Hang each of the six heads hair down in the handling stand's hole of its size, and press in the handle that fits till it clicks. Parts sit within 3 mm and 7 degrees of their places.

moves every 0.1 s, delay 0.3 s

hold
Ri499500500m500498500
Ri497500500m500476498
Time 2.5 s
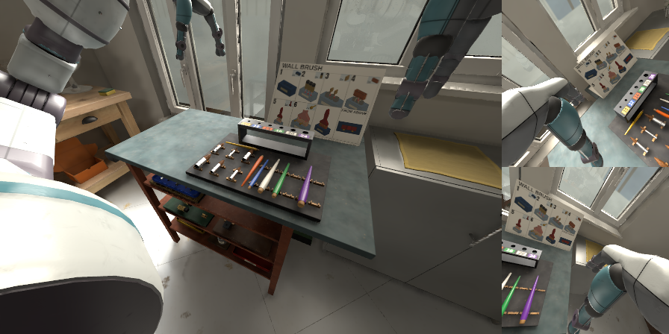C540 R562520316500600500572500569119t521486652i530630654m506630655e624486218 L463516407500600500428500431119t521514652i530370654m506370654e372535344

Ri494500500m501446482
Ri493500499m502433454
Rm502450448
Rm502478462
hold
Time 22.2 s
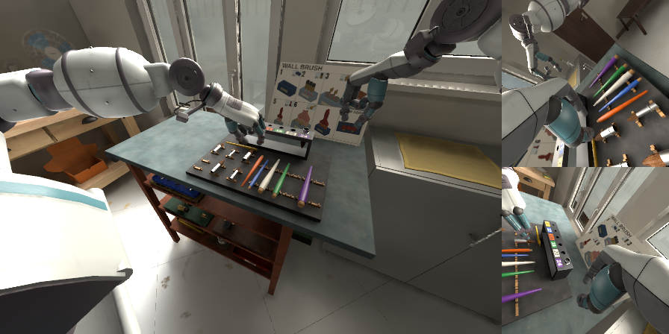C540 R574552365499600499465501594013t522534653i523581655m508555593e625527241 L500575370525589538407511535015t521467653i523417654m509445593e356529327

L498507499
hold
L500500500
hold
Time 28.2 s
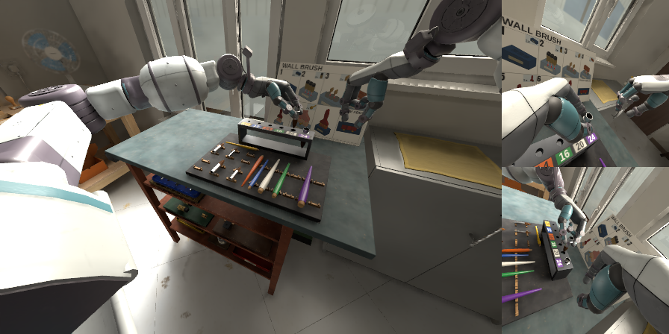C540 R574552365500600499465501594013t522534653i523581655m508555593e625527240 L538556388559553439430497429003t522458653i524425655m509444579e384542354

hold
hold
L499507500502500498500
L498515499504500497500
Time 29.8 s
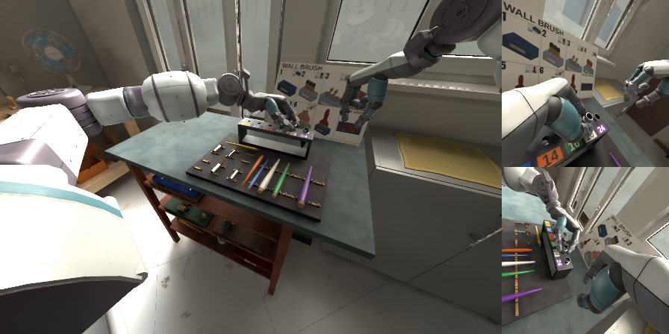C540 R574552365500600499465501594013t522534653i523581655m508555593e625527240 L538568388560554441430501429003t522458653i524425655m509445582e383544353

Lt500501500i500499500m500500501
hold
Lt500501500i500499500
Lt500501500i500499500
Lt500503500i499497500
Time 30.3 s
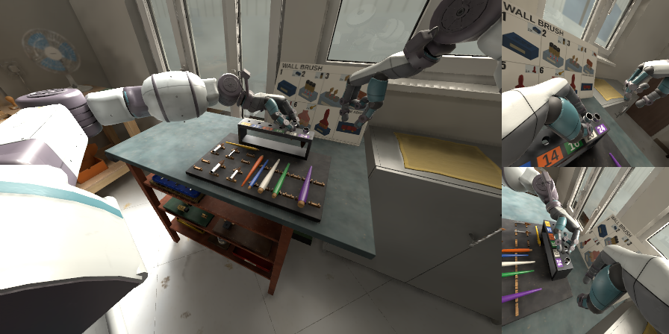C540 R574552365500600499465501594013t522534653i523581655m508555593e625527240 L538568388560554441430501429005t522459653i524424655m509445582e383544353

Lt500506500i499494500m500500502
Lt500506500m500500503
hold
Lm500500503
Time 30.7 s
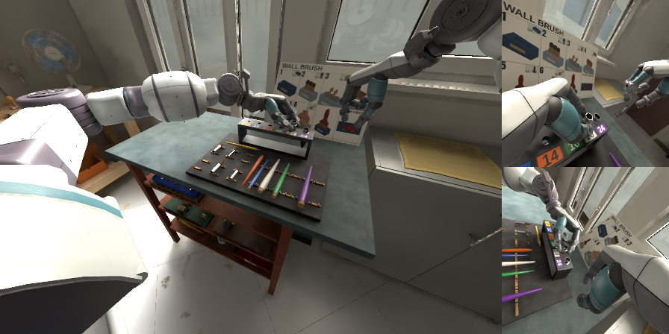C540 R574552365500600499465501594013t522534653i523581655m508555593e625527240 L538568388560554441430501429008t521461653i524422655m509445583e383544353

Lm500500503
hold
Lm500500503
hold
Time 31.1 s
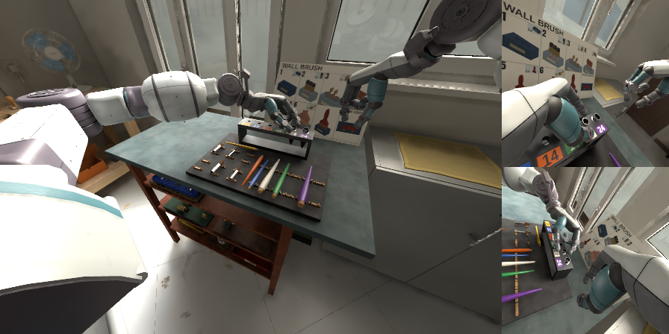C540 R574552365500600499465501594013t522534653i523581655m508555593e625527240 L538568388560554441430501429015t521466653i523417655m509445586e383544353

Lm500500503
hold
Lm500500502
Lm500500502
L500498500t500499500i500501500
L496489502501500500500
L490478503503502501500
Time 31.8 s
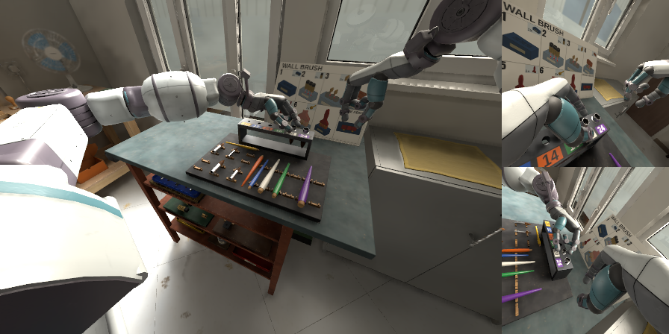C540 R574552365500600499465501594013t522534653i523581655m508555593e625527240 L538568388560554441430501429015t521467653i523417655m509445592e383544353

L478473499510507502500
L468474491517512503500
L462481484522515503500
L461489480523516504500
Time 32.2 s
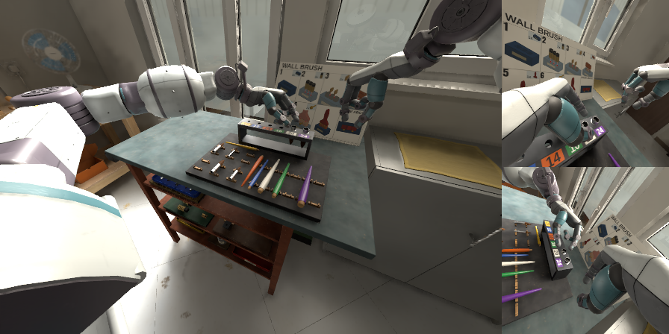C540 R574552365499600499465501594013t522534653i523581655m508555593e625527240 L533561388557559442427505432014t521466653i523418655m509445593e380542351

L460497478524517504500
L461501476524518504500
L461505475523518504500e474491476
L462508474523518504500e475491474
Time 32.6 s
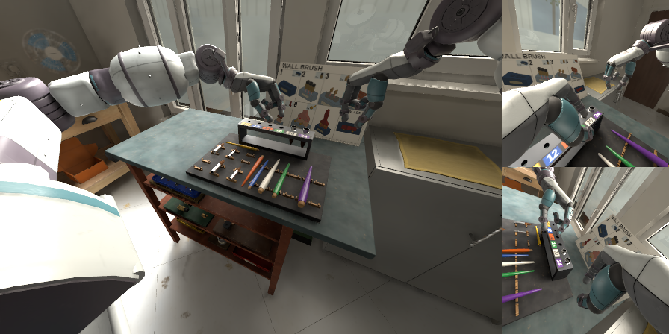C540 R574552366499600499465501594013t522534653i523581655m508555593e625527240 L516556381542579455413520454014t521466653i523418655m509445593e370535343

L462510474524518504500e474490471
L462513473524517505500
L463515473523517505500
L464518473523517505500
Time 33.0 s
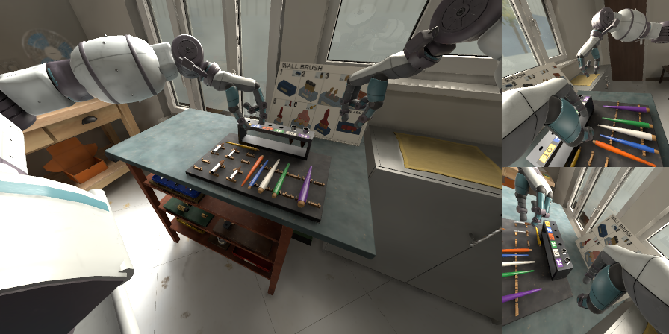C540 R574552365499600499465501594013t522534653i523581655m508555593e625527240 L499560371529593477404526486014t521466653i523418655m509445593e359530331

L465521475523518505500
L467524475523517505500e478494462
L470528477522516504500e480498462
L475530481519514504500
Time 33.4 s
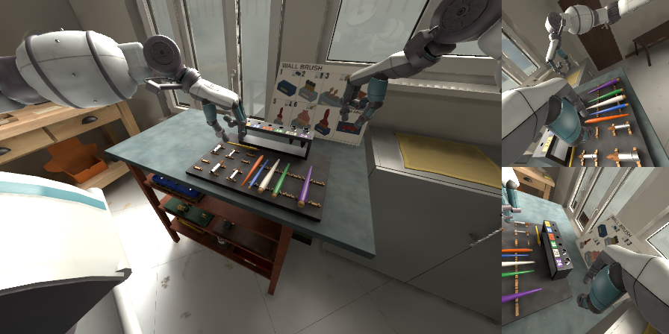C540 R574552365499600499465501594013t522534653i523581655m508555593e625527240 L483567361520598505404519518014t521466653i523418655m509445593e348526316

L483528488512509503500
L492522494505505502500
L497513498501502501500
hold
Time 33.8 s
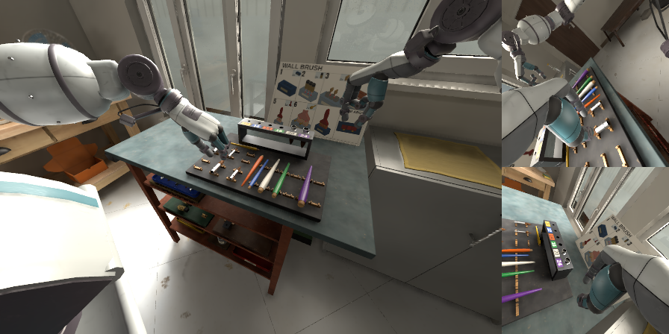C540 R574551365499600499465501594013t522534653i523581655m508555593e625527241 L473579355519594528409506540014t521466653i523418655m509445593e341524301

hold
hold
hold
hold
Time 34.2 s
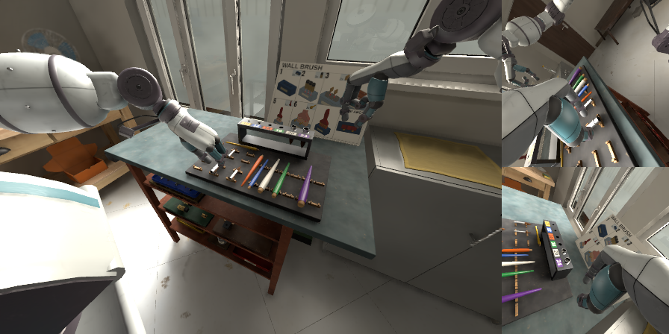C540 R574551365499600499465501594013t522534653i523581655m508555593e625527240 L472582354519594529409505542014t521466653i523418655m509445593e340524300

L501507499
L501514499499501501500
L500516499
L500513500
L500507500
